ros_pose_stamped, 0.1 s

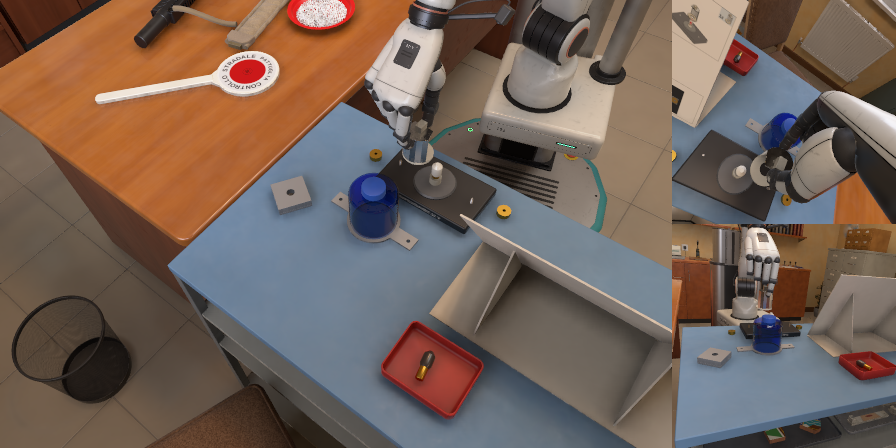R 542 -180 182, -13 9 -99, 95 -29 -15, 20, tips 22 39 176, 21 95 178, 9 64 89, -14 60 80, -31 59 72. Base. Camera 1239 -5 926, -50 -26 -82, -39 92 -5
pose: {position: {x: 0.5421, y: -0.1796, z: 0.1823}, orientation: {x: -0.801, y: -0.592, z: 0.025, w: 0.078}}
gripper: {position: 0.0197}
thumb: {thumb_x: 0.0216, thumb_y: 0.0386, thumb_z: 0.1764}
index: {index_x: 0.0211, index_y: 0.0954, index_z: 0.1779}
middle: {middle_x: 0.0094, middle_y: 0.0637, middle_z: 0.0892}
ring: {ring_x: -0.0145, ring_y: 0.0599, ring_z: 0.0795}
little: {little_x: -0.0311, little_y: 0.0594, little_z: 0.0721}
base: {forward: 0.0000, left: 0.0000, turn_left: 0.000}

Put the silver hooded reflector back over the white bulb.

pose: {position: {x: 0.5388, y: -0.1437, z: 0.1738}, orientation: {x: -0.799, y: -0.596, z: 0.021, w: 0.081}}
gripper: {position: 0.0043}
thumb: {thumb_x: 0.0221, thumb_y: 0.0470, thumb_z: 0.1747}
index: {index_x: 0.0223, index_y: 0.0859, index_z: 0.1760}
middle: {middle_x: 0.0094, middle_y: 0.0638, middle_z: 0.0888}
ring: {ring_x: -0.0148, ring_y: 0.0606, ring_z: 0.0792}
little: {little_x: -0.0305, little_y: 0.0593, little_z: 0.0719}
